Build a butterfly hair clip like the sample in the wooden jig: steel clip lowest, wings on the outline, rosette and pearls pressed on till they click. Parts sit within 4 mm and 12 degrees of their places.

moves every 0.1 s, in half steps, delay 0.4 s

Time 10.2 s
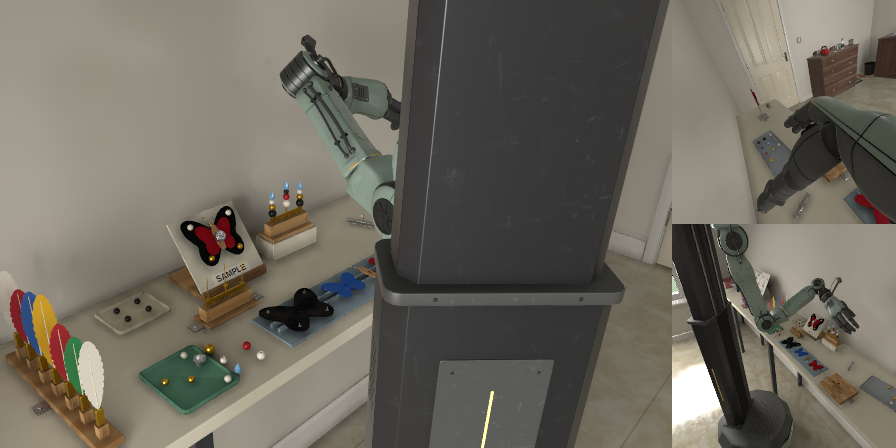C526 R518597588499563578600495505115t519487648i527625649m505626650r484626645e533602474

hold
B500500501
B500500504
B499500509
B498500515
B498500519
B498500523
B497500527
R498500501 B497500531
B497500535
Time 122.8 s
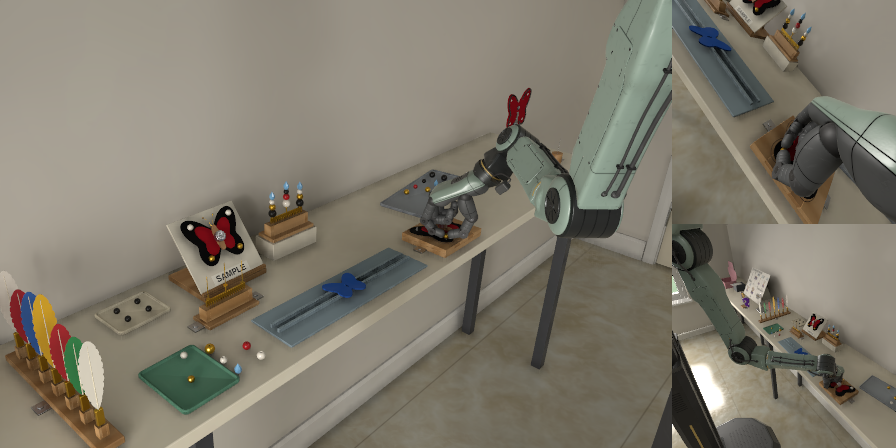C526 R568663568500600500406500534000t523543628i525568630m508553582r487549572e601600477

hold
R500498500i500502500m500500502r500500502
R500492500t499501500i499502500m500499505r500499504
R500486500m500499505r500499505
R500488500m500500504r500500504
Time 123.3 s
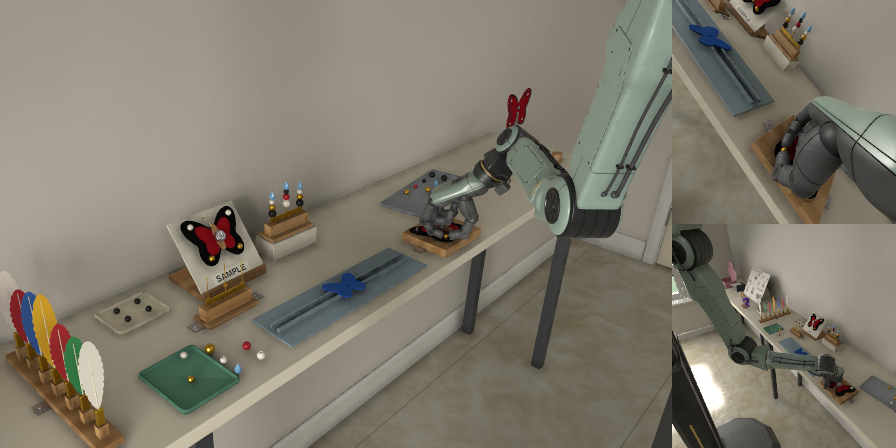C526 R568664568501600500406501534001t523541628i525570630m508553582r487549572e601600477

R500494500500500503500m500500503r500500503
hold
R500500500500500500500
hold
hold
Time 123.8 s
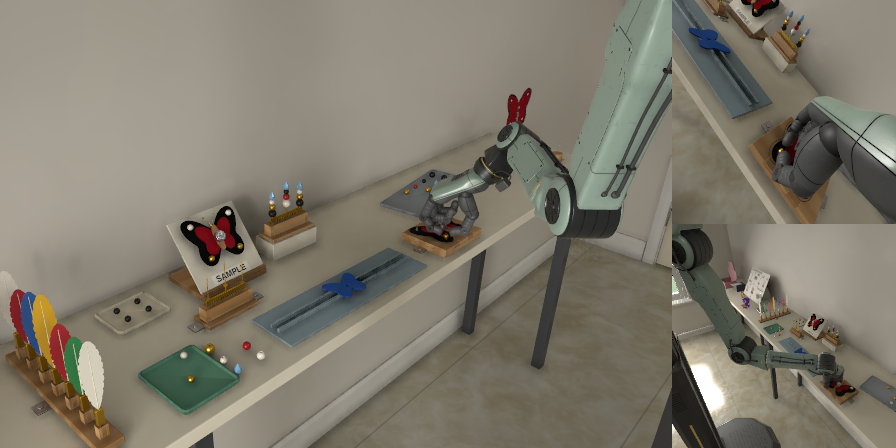C526 R568662568501600500406500534002t522541628i524572630m508552587r487548577e601600477

Rt500503500i500497500
Rt500504500i500495500
hold
Rt500503500i500495500
Rt500503501i500495500
Ri501495500
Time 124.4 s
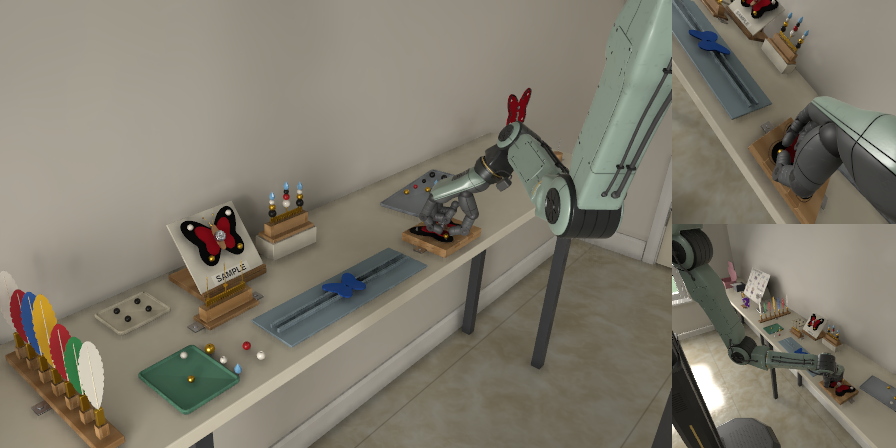C526 R568661568500600500406500534000t522543628i524571630m508552589r487548579e601600477

Rt500503500
Rt500500499i500499500
Rt501506497i501494497m500500499r500500499
Rt502511494i502489494m500500496r500500496
Rt502514492i503487491
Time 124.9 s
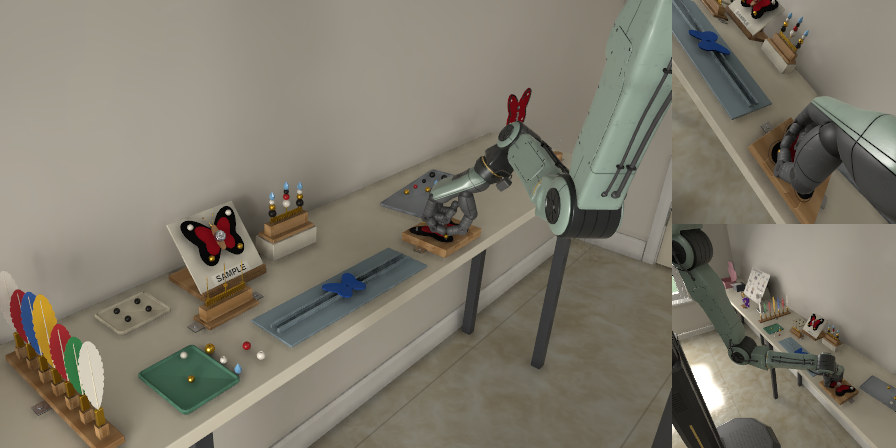C526 R568661568500600500406500534000t522547629i525564631m508552589r487548579e601600477

Rm500500496r500500496
R502502499i502487492m500500496r500500497
R500508500i503487492m500500496r500500497
R500512500t502514493m500500496r500501497
R500516497m500500496r500501497
